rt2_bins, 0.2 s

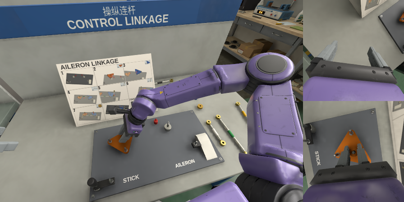R 416 -5 56, 5 51 -86, 100 -10 0, 25. L 492 367 149, 32 -42 -85, -79 -61 0, 94. Base. Head -20 46. Camera 126 -28 543, 65 -24 -72, -34 -94 0

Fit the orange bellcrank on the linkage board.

0 128 128 128 128 128 128 140 128 128 128 128 128 128 0 128 128 128 128 128
